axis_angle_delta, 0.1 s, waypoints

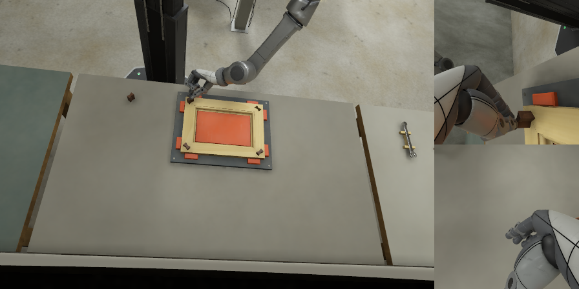R 608 -10 558, 44 88 17, 89 -45 2, 104, tips 9 -10 133, 25 112 135, 7 113 135, -11 113 131. L 255 400 73, 60 -21 -77, 34 94 0, 0, tips 18 -45 134, 18 -57 136, 7 -47 79, -11 -44 70. Base. Camera 772 671 955, -40 -9 -91, -49 86 14

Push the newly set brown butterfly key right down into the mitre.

right position: 0.0 0.1 0.0; rotation: 0.71 -0.70 -0.04 0.1; index: 0.0 0.0 0.0; middle: 0.0 0.0 0.0; ring: 0.0 0.0 0.0
left position: 0.0 0.0 -1.7; thumb: 0.0 -0.4 -0.1; index: 0.0 0.4 -0.1; middle: 0.0 0.0 -0.5; ring: 0.0 0.0 -0.4
base: 0.0 0.0 0.0
